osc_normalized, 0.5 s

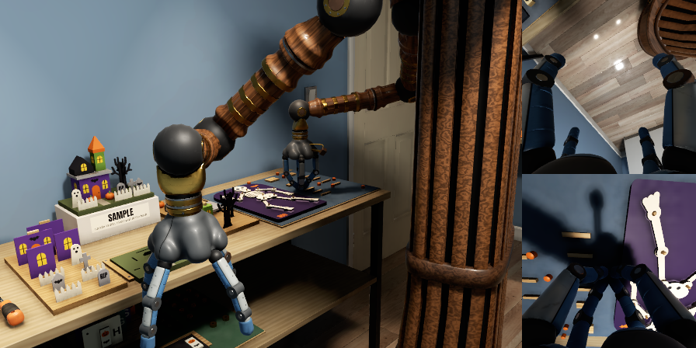R 522 -369 49, 0 0 -100, 84 54 0, 10, tips 0 -16 178, 15 0 178, 0 14 177, -14 0 178. L 217 618 127, 0 0 -100, 0 -100 0, 195, tips 0 110 179, 110 0 179, 0 -110 179, -110 0 179. Base. Camera -286 1164 559, 52 -81 -26, -85 -53 -4

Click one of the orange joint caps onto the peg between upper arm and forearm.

[0.438, 0.184, 0.141, 0.000, 0.000, 0.000, 1.00, 0.000, 0.000, 0.000, 0.000, 0.000, 0.000, 0.000, 0.000, 0.000, 0.000, 0.000, 0.000, 0.000, 0.001, 0.000, 0.000, 0.000, 0.000, -1.00, 0.000, 0.000, 0.000, 0.000, 0.000, 0.000, 0.000, 0.000, 0.000, 0.000, 0.000, 0.000, 0.000, 0.000, 0.000]
